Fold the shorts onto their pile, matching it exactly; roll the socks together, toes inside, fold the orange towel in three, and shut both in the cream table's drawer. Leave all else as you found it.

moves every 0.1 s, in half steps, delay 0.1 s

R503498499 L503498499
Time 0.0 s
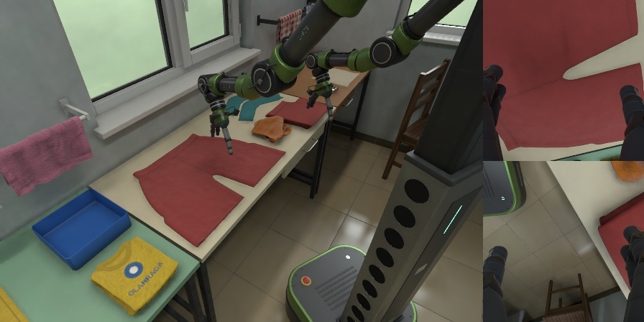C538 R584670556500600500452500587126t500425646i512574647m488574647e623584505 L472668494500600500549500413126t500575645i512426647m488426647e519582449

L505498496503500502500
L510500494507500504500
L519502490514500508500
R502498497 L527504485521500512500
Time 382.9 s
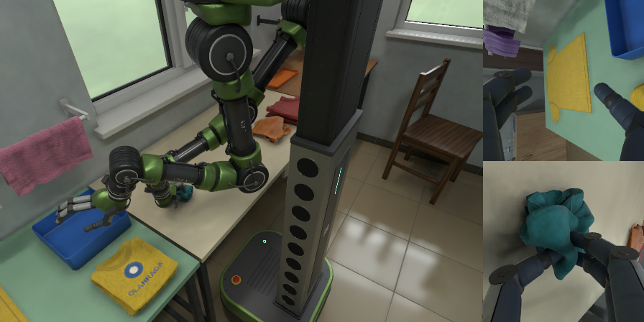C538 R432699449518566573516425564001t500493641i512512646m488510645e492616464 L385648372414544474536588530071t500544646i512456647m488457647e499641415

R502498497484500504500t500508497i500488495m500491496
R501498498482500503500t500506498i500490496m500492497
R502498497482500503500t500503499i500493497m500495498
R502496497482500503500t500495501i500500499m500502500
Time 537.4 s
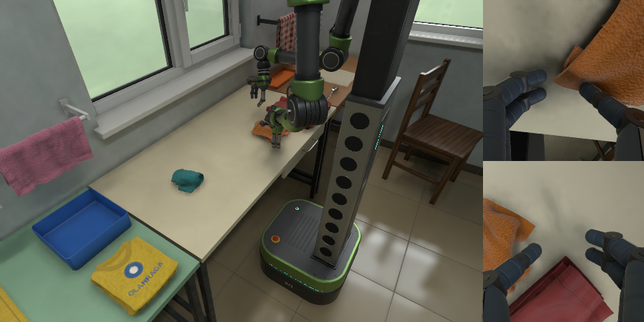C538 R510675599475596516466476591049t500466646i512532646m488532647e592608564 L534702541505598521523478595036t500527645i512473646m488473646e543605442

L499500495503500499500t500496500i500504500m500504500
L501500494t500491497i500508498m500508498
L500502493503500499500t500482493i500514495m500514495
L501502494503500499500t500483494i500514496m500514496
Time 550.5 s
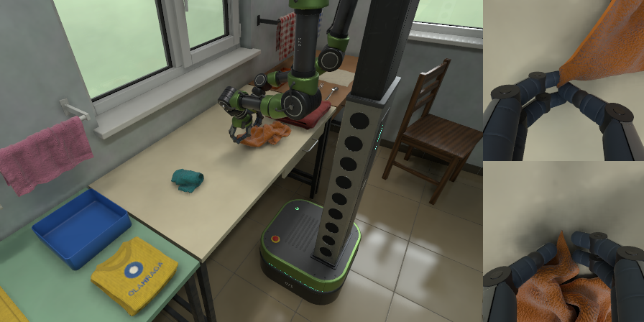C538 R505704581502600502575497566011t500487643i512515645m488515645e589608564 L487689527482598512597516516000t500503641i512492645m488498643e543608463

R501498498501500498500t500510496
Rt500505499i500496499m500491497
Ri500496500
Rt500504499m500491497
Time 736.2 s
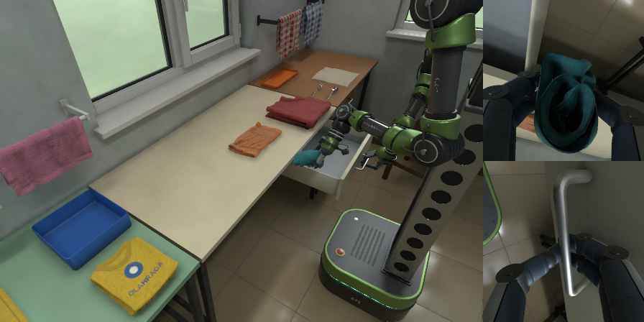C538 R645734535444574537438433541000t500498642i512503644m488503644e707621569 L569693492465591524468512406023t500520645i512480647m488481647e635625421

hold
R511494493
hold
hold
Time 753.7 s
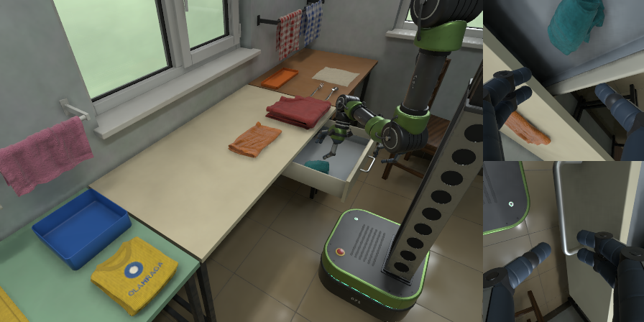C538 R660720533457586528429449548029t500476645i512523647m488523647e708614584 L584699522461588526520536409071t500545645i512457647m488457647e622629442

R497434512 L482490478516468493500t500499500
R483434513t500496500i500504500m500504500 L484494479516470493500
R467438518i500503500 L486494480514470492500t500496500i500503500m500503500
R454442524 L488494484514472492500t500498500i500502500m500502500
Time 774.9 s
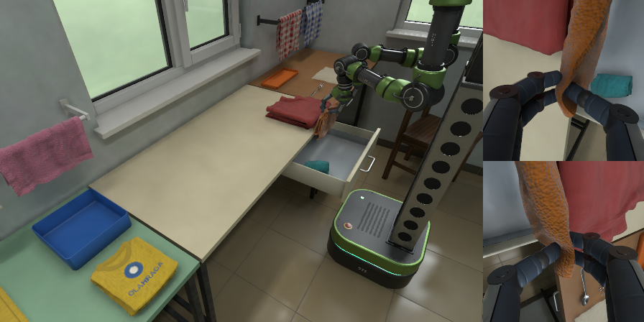C538 R619671602458587527428450548003t500490643i512510645m488511646e715613580 L592671561459587528572550451001t500509643i512490645m488490645e648613481

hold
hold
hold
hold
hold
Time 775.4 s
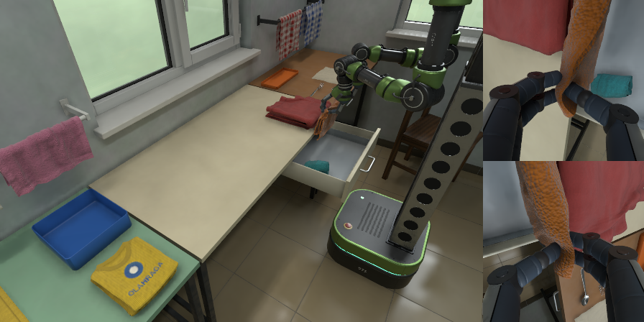C538 R619671602458587527428450548003t500490643i512510645m488511646e715613580 L592671561459587528572550451001t500509643i512490645m488490645e648613481

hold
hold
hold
R501506498e500506500 L501506498e500506500
R501520498e500522500 L501520498e500522500
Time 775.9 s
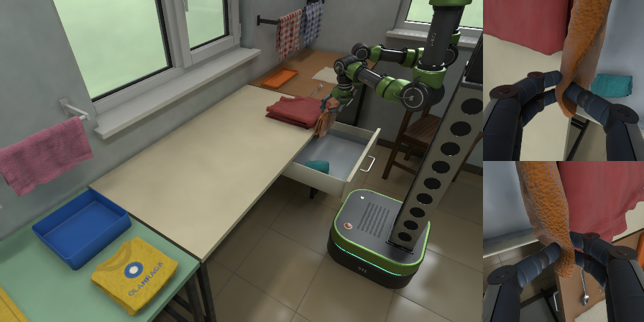C538 R619672602458587527428450548003t500490643i512510645m488511646e715613580 L592672561459587528572550451001t500509643i512490645m488490645e648613481

R503538499e500538500 L503538499e500538500
R503550499e500548500 L503550499e500548500
R503552499e500550500 L503552499e500550500
R501544498e500550500 L501546498e500550500
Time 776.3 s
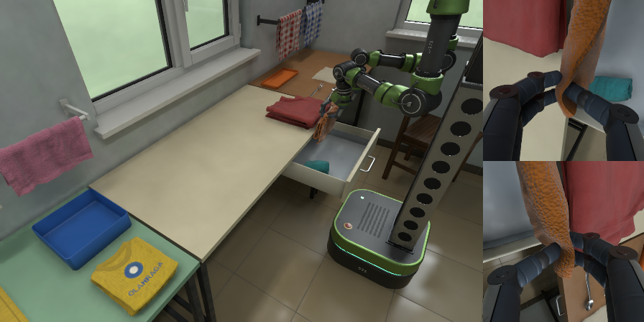C538 R620679602458587527428450548003t500490643i512510645m488511646e715618580 L592679561459587528572550451001t500509643i512490645m488490645e648619481

R501528498e500538500 L501530498e500538500
hold
hold
hold
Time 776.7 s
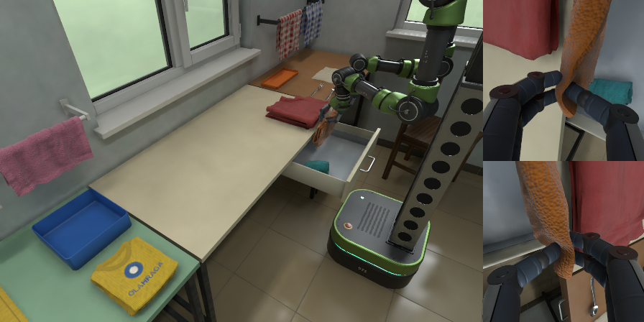C538 R619683601458587527428450548003t500490643i512510645m488511646e715626580 L592684561459587528572550451001t500509643i512490645m488490645e648626481

hold
hold
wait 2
R502506501501500503500 L502504501501500503500
R502512504502500504500 L503510502502500504500
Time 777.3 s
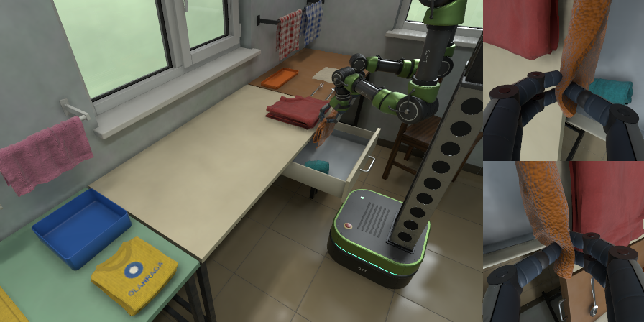C538 R619684601458587527428450548003t500490643i512510645m488511646e715625580 L592684561459587528572550451001t500509643i512490645m488490645e648626481

R504520505505500507500 L505520503505500507500
R503526506507500508500 L504526505507500508500
R503532506507500511500 L501532505508500509500
R501536505507500511500 L499534506507500511500
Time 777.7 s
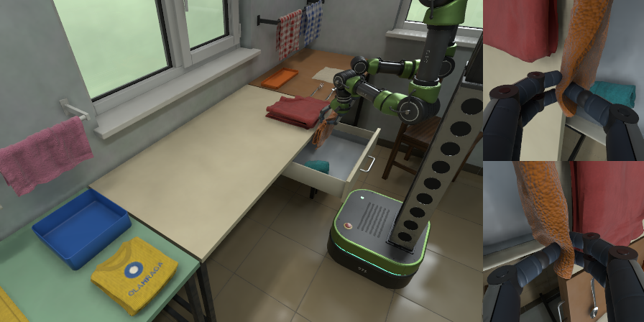C538 R619688603455584530430446547003t500490643i512510645m488511646e718625580 L592688562455584530570554453001t500509643i512490645m488490645e649625479

R497536505507500511500 L498538503507500511500
R494536506507500511500 L495536504507500511500
R493534505507500508500 L495534504507500508500
R495532504505500507500 L494530503505500507500
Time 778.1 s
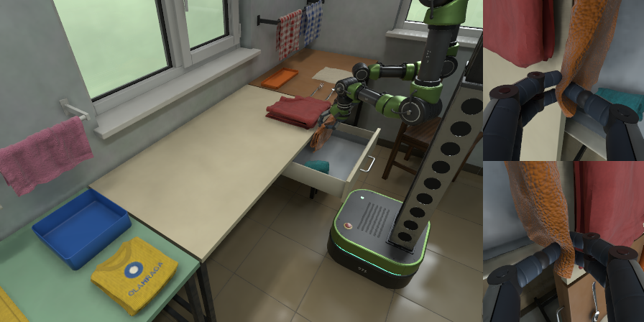C538 R619694604450580533434440545003t500491643i512510646m488511646e719625580 L592693563450580533566560455001t500508642i512490645m488490645e649625478

R494524503 L494524503504500505500
R496518502502500504500 L495518504502500504500m500518491
R497510501 L499510502
L500504500
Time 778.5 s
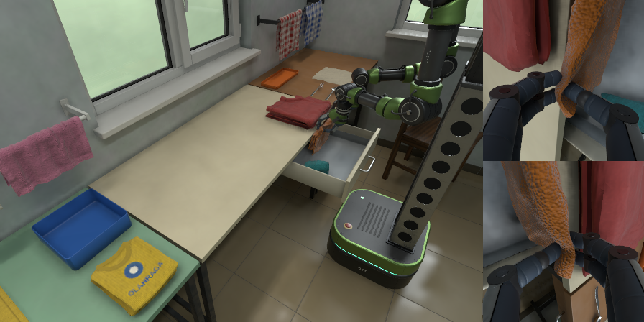C538 R617699605447577535436436543003t500491643i512510646m488511646e719625580 L590698564447577535564564457001t500508642i512490645m488490645e649625478

hold
hold
hold
hold
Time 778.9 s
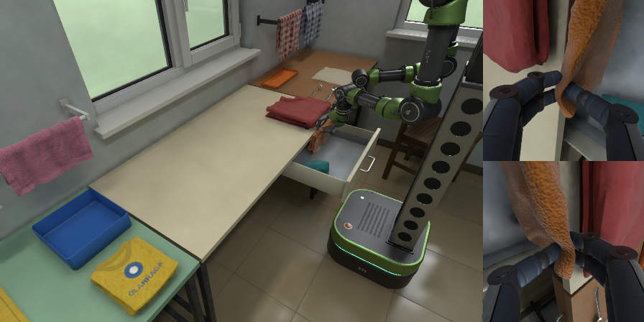C538 R617699605447577536436436543003t500491643i512510646m488511646e719625580 L590699564447577535564564457001t500508642i512490645m488490645e649625478

hold
L500500500
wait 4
R506500497 L505500496
R510504494497500498500 L510504494499500497500
R515508490496500495500 L516508488497500494500
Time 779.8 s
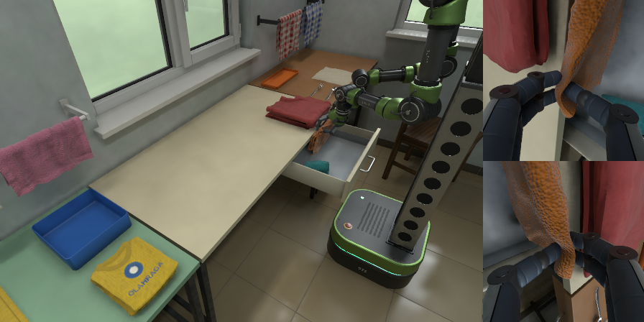C538 R618699605447577536436436543003t500491643i512510646m488511646e719625580 L590699564447577535564564457001t500508642i512490645m488490645e649625478

R520512486493500492500 L521512487493500492500
R525516484493500489500 L523514483493500489500
R526518483492500486500 L526516483491500488500
R526518483492500486500 L527518481492500486500
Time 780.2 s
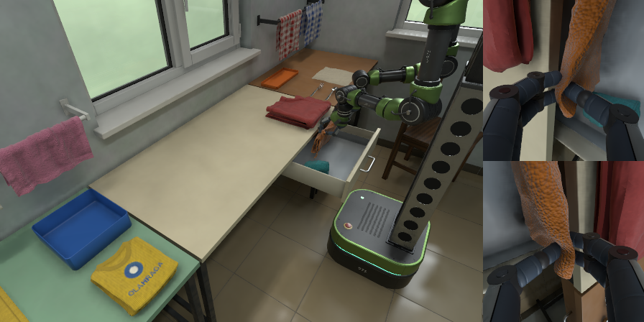C538 R621702602451581532433442545003t500490643i512510646m488511646e719625580 L594702562451581532567558455001t500508642i512490645m488490645e649625478

R527518481492500486500 L527520481490500485500
R526520483490500485500 L526522483490500485500
R526522483490500485500 L525522484490500485500
R522524485490500485500 L523524483490500485500
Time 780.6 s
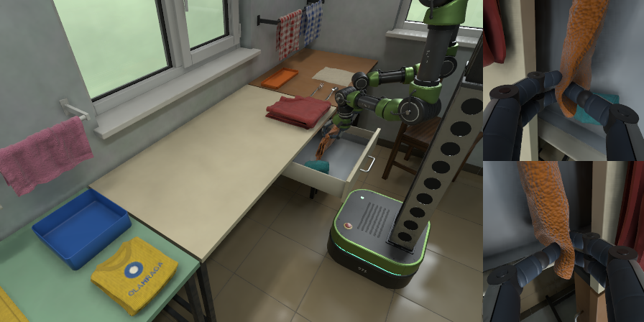C538 R626706599459587527428451548003t500490643i512510645m488511646e719625580 L599706558459587527572549452001t500509642i512490645m488490645e648625478

R522524485491500488500 L522524485492500486500
R521526487491500488500 L519524488491500488500
R519524488493500489500 L516524488493500489500
R514520492494500490500 L514520492493500492500
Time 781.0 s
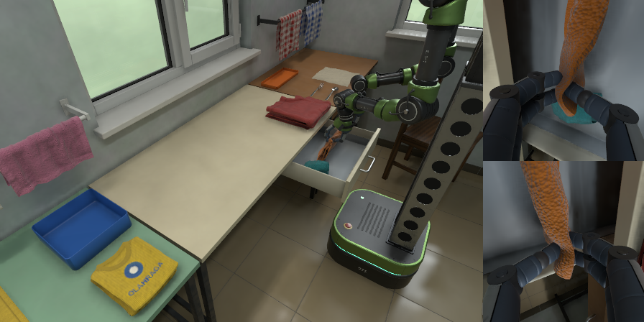C538 R630711596466591522424459551003t500490643i512510645m488511645e717625580 L602710556466592522576540449001t500509643i512490645m488490645e648626480

R508514493495500493500 L511514493495500493500
R505508496 L507508495
R504502498
hold
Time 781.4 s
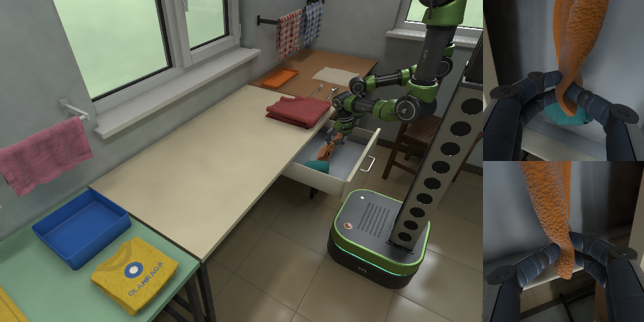C538 R631713595470593520422464552003t500490643i512510645m488511645e715625581 L604713554470593520578536448001t500509643i512490645m488490645e647626482

hold
L500498500
hold
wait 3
R504504498498500499500 L504504498
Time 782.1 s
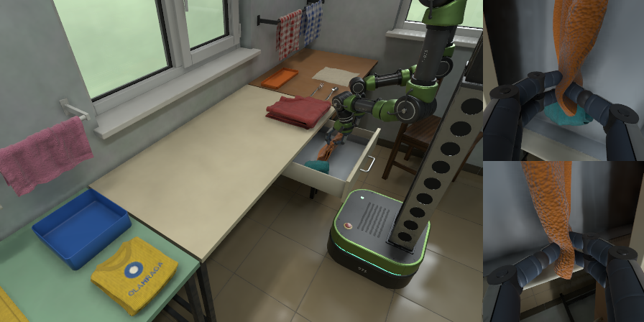C538 R632713595470593520422464552003t500490643i512510645m488511645e715625580 L604713555470593520578536448001t500509643i512490645m488490645e647626482

R506508497498500496500 L507508495498500496500
R510514494497500494500 L511516493497500494500
R512520491495500493500 L512520491495500493500
R516524488493500492500 L515524490493500492500
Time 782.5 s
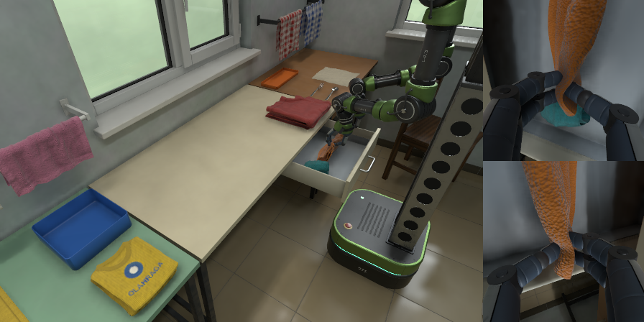C538 R633716594473595518421468553003t500490643i512510645m488511645e713626581 L606716553473595518579532447001t500509643i512490645m488491645e646626483

R519528488493500492500 L518526489494500490500
R519528488493500489500 L519528488493500489500
R519528488493500489500 L520528486493500489500
R519528488493500489500 L520528486493500489500
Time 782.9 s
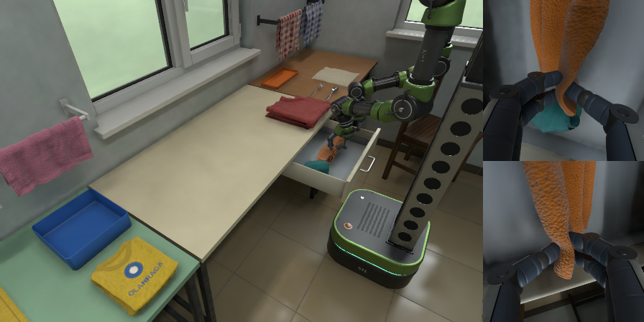C538 R636720592478597514420474554003t500490643i512510645m488511645e712626581 L608720552478597514580526446001t500509643i512491645m488491645e645626485

R519528488493500489500 L520528486493500489500
R519528488493500489500 L520528486493500489500
R519528488491500488500 L519528488491500488500
R521528487492500486500 L520528489492500486500m500517492
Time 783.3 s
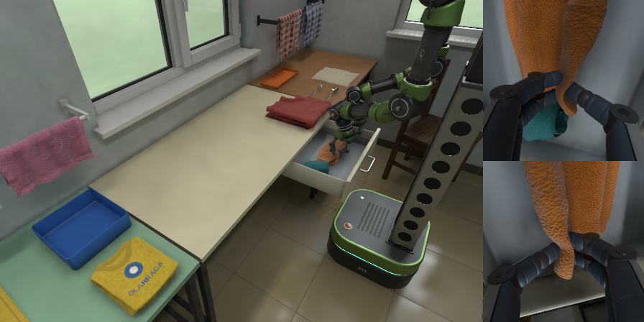C538 R640727590486599509418483555003t500490643i512510645m488511645e707626582 L612726549486599509582517445001t500509643i512491645m488491645e643626488

R519528488492500486500 L520528489492500486500
R519528488492500486500 L519528488492500486500
R519528488489500487500 L519528488491500488500
R516526488489500487500 L517528487491500488500
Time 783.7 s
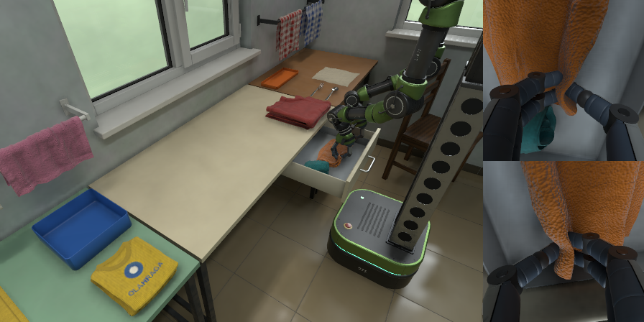C538 R643732588495600503417494555003t500490643i512510645m488510645e701626583 L616732547495600504583506445001t500509643i512491645m488491645e640626493

R516524488492500486500 L515524490492500486500
R512520491493500489500 L512518491493500489500
R511514493493500492500 L510512494494500490500
hold
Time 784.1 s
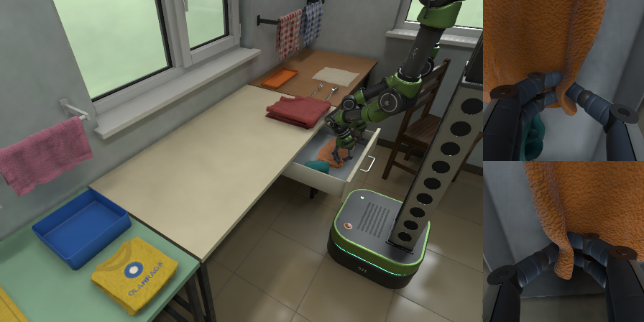C538 R645736586501600499417502555003t500490643i512509645m488510645e697626584 L618735545501600499583499444001t500509643i512491645m488491645e638626497

R505502499499500497500 L504502498
hold
hold
hold
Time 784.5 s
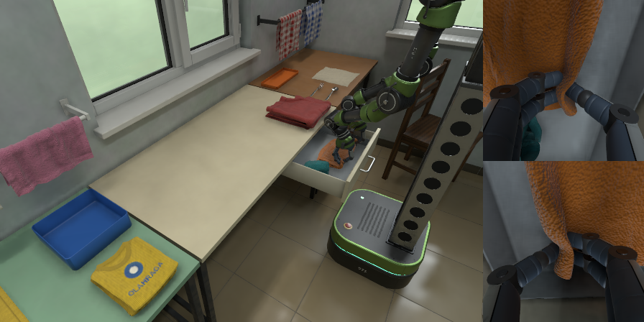C538 R646736586503600498417504555003t500490643i512509645m488510645e695626584 L619736545503600498583497444001t500509643i512491645m488491645e637626499

R501500498t500520489i500484492m500483492 Lt500481490i500516493m500516493
R504498498501500503500t500519490i500485493m500484493 L504498498501500503500t500483491i500514494m500514494
Rt500514494i500489496m500488496 Lt500487494i500510496m500510496
R506498497502500504500t500502499i500499499m500498499 L505498496502500504500t500499500i500501500m500501500
R505498496t500495502i500506501m500504501 L504498498t500506502i500494501m500494501
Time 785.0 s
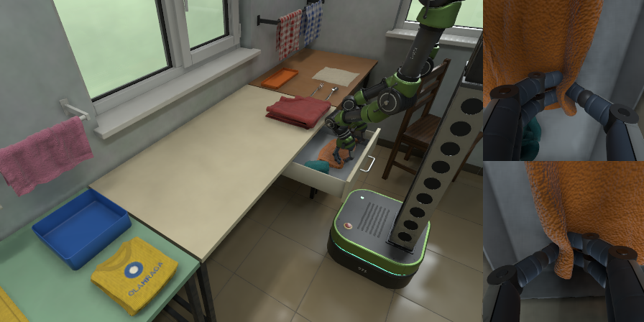C538 R646736586502600498417502555004t500489644i512509645m488511646e696626584 L619736545502600499583498444002t500510643i512491645m488491645e637626498

R505498496t500492502i500508501m500507501 L504496498501500503500t500509502i500492501m500492501
R502496497501500503500t500491502i500509502m500508501 L504496498501500503500t500510502i500490501m500491501
R503496499502500504500t500492501i500506501m500508501 L504496498501500503500t500508501i500493501m500494501
Rt500495500i500505500m500509500 L504498498502500504500i500495500m500495500
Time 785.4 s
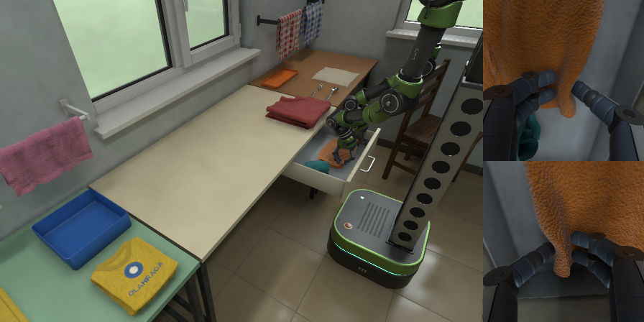C538 R647735585500600500417500555022t500480646i512518647m488518647e699626583 L619735544500600500583500444022t500520646i512481647m488481647e639626496

R504498498502500504500i500504500m500508500 L505498499t500503500i500496500m500496500
R505498496t500497500i500504500m500508500 L504498498t500503500i500496500m500496500
Rt500496500i500505500m500507500 L504498498502500501500t500503500i500496500m500496500
R504498498501500503500t500496500m500502500 L504498498503500502500t500504500i500496500m500496500
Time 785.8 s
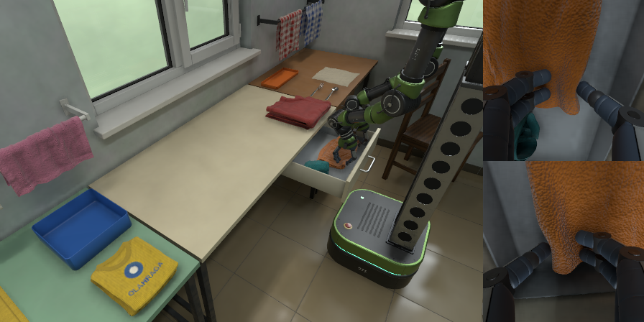C538 R647735585499600501417498555031t500476646i512522647m488526647e701626583 L620735544499600500583501444029t500523646i512477647m488478647e640626495

R503496499502500504500t500496500i500504500m500501500 L504496498502500504500
R501488498504500505500t500496500i500504500 L501488498502500504500t500504500i500496500m500496500
R499478502504500505500t500496500i500505500m500502500 L500478500503500506500t500503500
R496462502503500506500 L495460504505500507500t500504500i500496500m500496500
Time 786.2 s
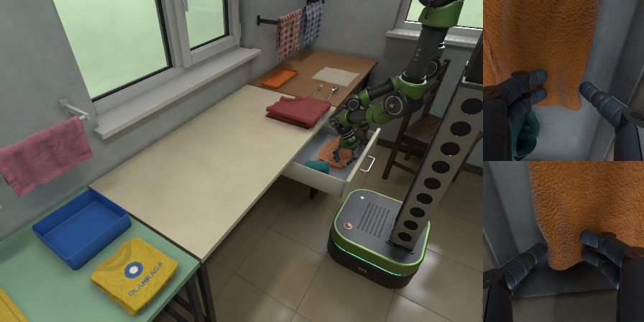C538 R647734585496600502417496555039t500472646i512527647m488528647e703626582 L620734544497600502583504444037t500528646i512473647m488474647e641626492

R492446507505500507500m500502500 L493446505505500507500
R489440507506500510500 L488440509507500508500
R486440508509500512500 L486442508507500511500
R485444510509500512500 L483446509508500514500
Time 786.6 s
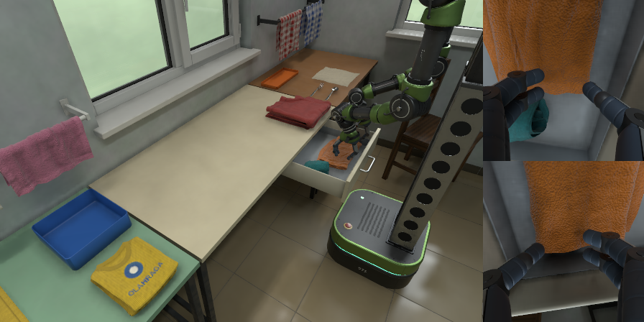C538 R646725586491599505417490555043t500469646i512530647m488530647e710626581 L618725545492599506583510445043t500531646i512470647m488470647e644626486

R482448511509500512500t500499500m500501500 L482448511510500515500t500501500i500499500m500499500
R480448514508500514500 L480448514510500515500
R479450516510500515500 L478448515508500514500
R475450516510500515500 L477450517508500514500
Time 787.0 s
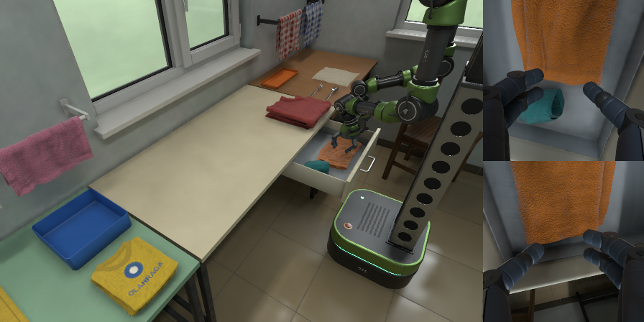C538 R641714589482598512419478554044t500469646i512530647m488530647e717625580 L614714548482598512581522446045t500532646i512470647m488470647e648625480

R475454516509500512500 L477454517509500512500
R482468511507500508500 L483468513507500508500
hold
R499496502 L497496501501500503500
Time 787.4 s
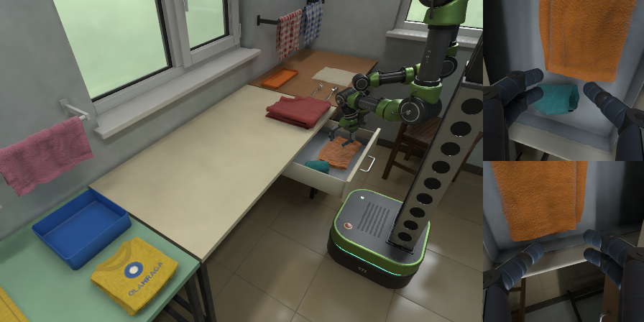C538 R638708591476596516420472553045t500469646i512530647m488530647e719625580 L610708550477596516580528447045t500532646i512470647m488470647e649625478

hold
hold
R503494499t500499500i500501500m500501500 L505494491t500499500i500501500m500501500
R504490500501500503500t500498500i500502500m500502500 L507486483
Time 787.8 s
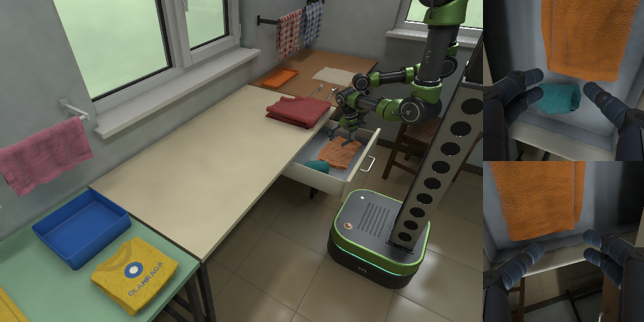C538 R638708591476596516420471553045t500469646i512530647m488530647e719625580 L610707550476596516580529447045t500532646i512470647m488470647e649625478

R507482500502500504500 L511478472502500501500t500495499i500503500m500503500
R512476500502500504500t500498500i500503500m500502500 L515472462502500504500i500503500m500504500
R512472500504500505500t500498500i500502500 L520470454t500495498i500504499m500504499
R513470501503500506500t500498500i500503500m500502500 L523468448502500504500t500489497i500509498m500509498
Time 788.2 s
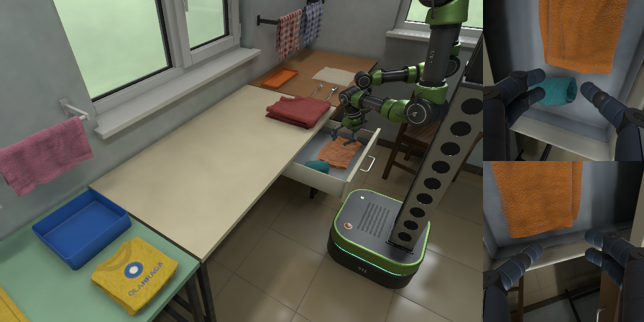C538 R639704592474595517421469553049t500467646i512532647m488532647e722624580 L612703545475595517579530447038t500527645i512472647m488473647e651624473

R515470502503500506500t500498500i500502500m500502500 L524472447502500504500t500499500i500502500m500501500
R515470502503500506500t500497500i500503500m500503500 L526476446502500504500t500494499i500505499m500506499
R515472502503500506500i500502500 L530484448502500504500t500501502i500501501m500501501
R515474502505500507500t500497500i500503500m500504500 L533490447502500504500t500499500m500502500
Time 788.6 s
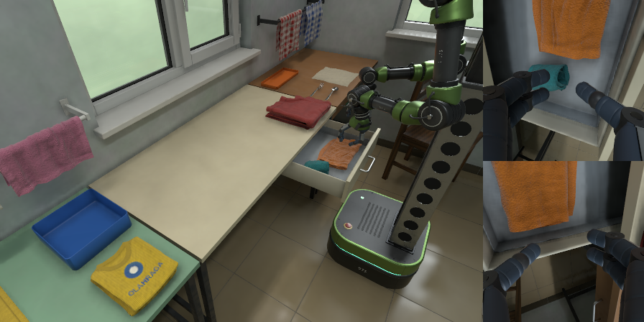C538 R641699592470594519422465552053t500464646i512535647m488534646e727623579 L616699536473595518579533448027t500522644i512477646m488478646e657621463

R517476503505500507500m500503500 L537496443501500505500t500491497i500508498m500507498
R519478504507500508500t500496500i500504500m500504500 L541500441501500505500t500497501i500504501m500504501
R519478504507500508500t500497500 L545504438502500504500i500504501m500503501
R519478504507500508500t500496500i500504500m500504500 L549508438504500505500t500501502i500502501m500502501
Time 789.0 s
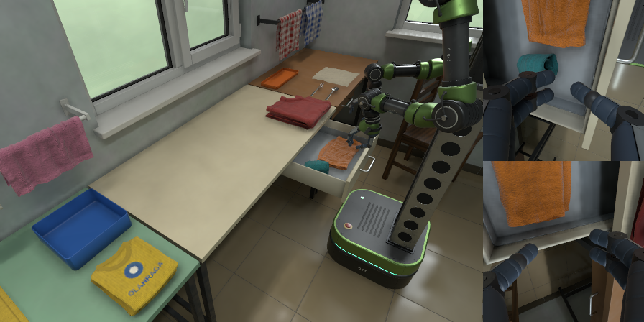C538 R644694593466591522424459551060t500461646i512538647m488538646e733621579 L623698525470593520578536448018t500517644i512482646m488482646e661615451

R520480502507500508500 L551510439504500505500t500499501i500502500m500501500
R520482502507500508500t500496500i500504500m500504500 L549512443t500494498i500505498m500505498
R519482504507500508500 L544512451502500504500t500498500i500503500m500503500
R519484504504500509500t500496500i500504500m500504500 L539516460502500504500t500496500i500504500m500504500
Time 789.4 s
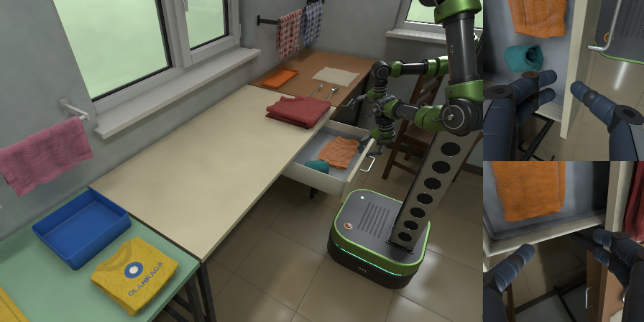C538 R648691593461588526426453549067t500457646i512541647m488542646e740619578 L632700515468592521577539449013t500515645i512485646m488485646e657608437

R519486504505500507500 L531526470504500505500i500503501
R521488503503500506500t500496500i500504500m500504500 L526538478504500505500t500497501i500504501m500504501
R521490503504500505500 L522554485504500505500t500496500i500504500m500504500
R521490503504500505500t500496500i500504500m500504500 L520566489503500506500t500496500i500505500m500504500
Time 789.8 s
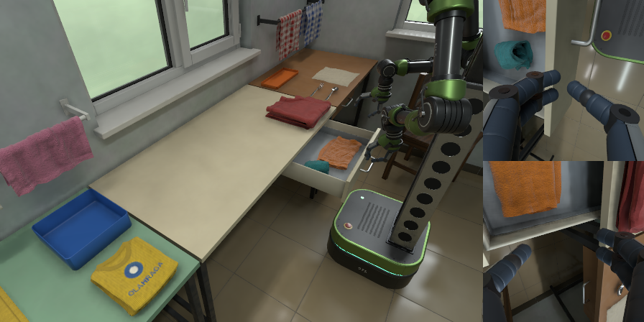C538 R652688594457586528429448547076t500453646i512546647m488546647e747615578 L638706509464590524575543450006t500512645i512489647m488489647e630605432

R517492503504500505500 L515574490503500506500t500495500i500506500m500505500
R517494503502500504500t500497500i500504500m500504500 L511574493504502505500t500496500i500505500m500505500
R513494501 L506572497506500506500t500496500m500505500
R513496501501500503500t500497500i500503500m500503500 L502568501505500507500t500494498i500505498m500505498
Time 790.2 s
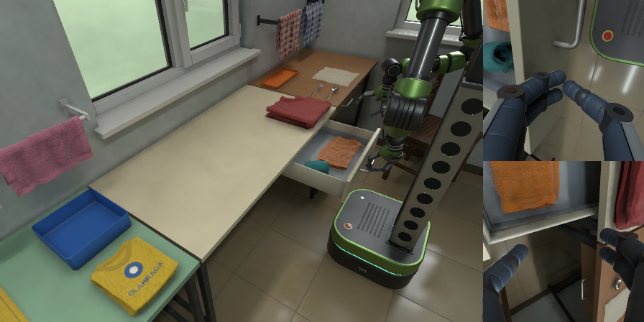C538 R654687594455584530430446546082t500450646i512549647m488549647e751613578 L640718508461588526573547451000t500507645i512494647m488493647e615608442

R509496501501500503500 L496564502505500507500t500485492i500512494m500511494
R506498501501500503500i500502500m500502500 L495556504503500506500t500477486i500519490m500518490
R504498500 L495546504504500505500t500484491i500514493m500513494
R504498500 L496534502t500491496i500509496m500507497
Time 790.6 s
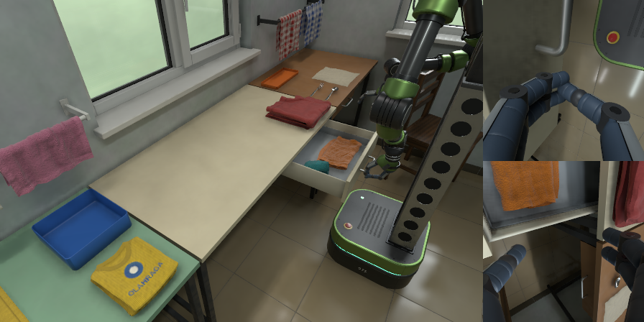C538 R656686594454583530431445546087t500448646i512551647m488552647e753612578 L639731509456585529571552453000t500501643i512498645m488498645e611613454

L497518501t500499500i500503499m500501500
Lt500502501i500499500m500498501
L500502500t500502500
hold
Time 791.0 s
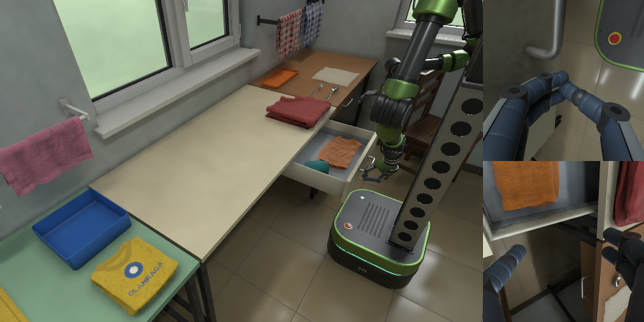C538 R656686594454583531431444546087t500447646i512552647m488552647e754611578 L639733509456585529571553453000t500504644i512496646m488496646e612614455

R500500500 Li500501500
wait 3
R498500499
Lm500501500
hold
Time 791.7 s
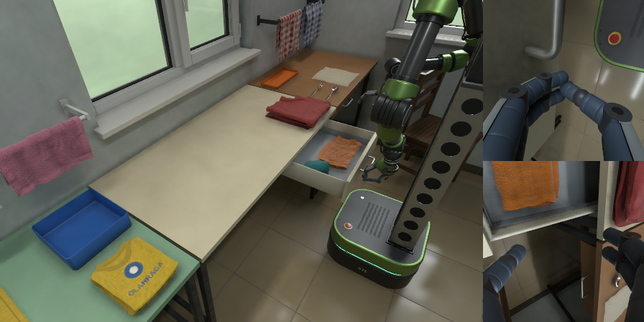C538 R656686594454583531431444546087t500447646i512552647m488552647e753612578 L639733509456585529571553453000t500505644i512497646m488496646e612614455

hold
L498500503501500503500t500499500
R502500501 L494502506502500504500
L489504507503500506500
L485504510505500507500
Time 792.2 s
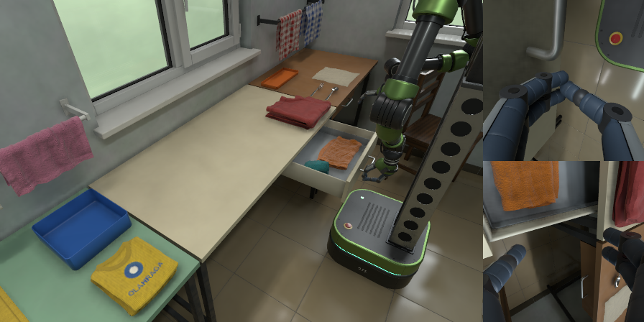C538 R656686594454583531431444546087t500447646i512552647m488552647e753612578 L638733509455584530570554453000t500505644i512497646m488496646e612614456

L481504512506500510500
L478504515507500511500
L475504516507500511500
L474504517507500511500
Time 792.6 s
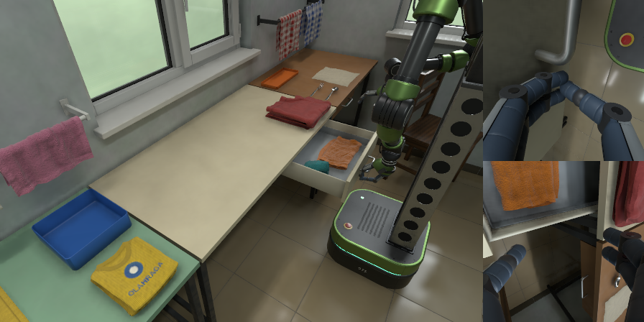C538 R656686594454583531431444546087t500447646i512552647m488552647e753611578 L635734511451581533567559455000t500505644i512497646m488496646e614615456

R500500500 L473502519507502511500
L470504520507502511500
L466504522507500511500
L465504524507500511500t500498499m500496501
